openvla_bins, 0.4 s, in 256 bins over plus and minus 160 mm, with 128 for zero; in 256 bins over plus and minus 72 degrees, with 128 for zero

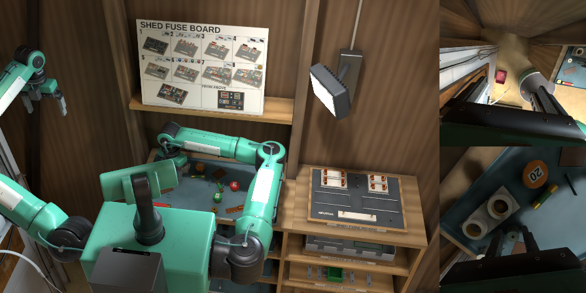R -173 109 1858, 2 72 69, 77 42 -47, 38. L -589 -124 1652, 2 72 69, 99 9 -12, 110. Base. Camera 1387, -2 -72 -69

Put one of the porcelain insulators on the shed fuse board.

128 128 128 128 128 128 0 128 128 128 128 128 128 255 128 128 128
